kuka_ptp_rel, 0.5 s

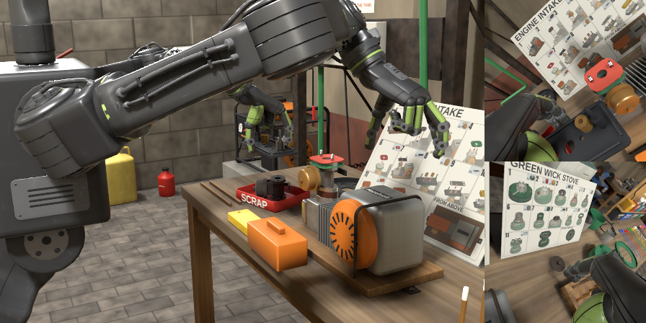R joints 117 35 -107 89 -104 98 -78, 562 -244 262, 0 0 -100, 60 -80 0, 96, tips 15 -9 124, 23 102 125, 6 103 125, -10 41 66, -21 39 59. L joints 96 39 -85 118 60 -90 80, 482 112 200, 2 1 -100, -100 -5 -2, 63, tips 15 -6 124, 23 -85 126, 7 -85 125, -10 -42 56, -22 -41 52. Torso joints 427. Base. Camera 6 -954 474, 35 90 -26, 93 -37 -4

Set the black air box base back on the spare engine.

R: PTP_REL {A1 0.08, A2 0.03, A3 0.02, A4 0.14, A5 0.03, A6 0.08, A7 0.08}
L: PTP_REL {A1 2.26, A2 -16.66, A3 -0.60, A4 -23.10, A5 0.72, A6 2.76, A7 -5.72}
L: GRIP(49.0)
